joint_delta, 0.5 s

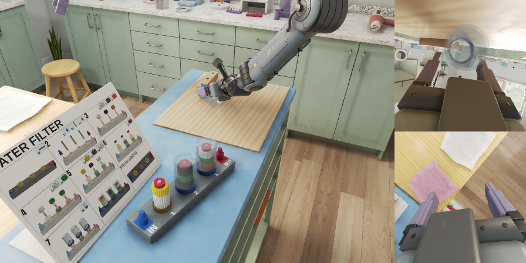R joints -8 3 12 128 23 -92 -17, 429 -382 353, 46 -14 -88, -29 -96 0, 94. L joints 24 33 -113 82 1 18 -167, 86 -1 64, -19 -86 -47, 98 -22 0, 71. Torso joints 757. Base. Camera 839 780 638, -54 -61 -58, -74 67 -1

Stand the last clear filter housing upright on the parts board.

R500499501500500500499500 L484454485405530545519500 B500500500
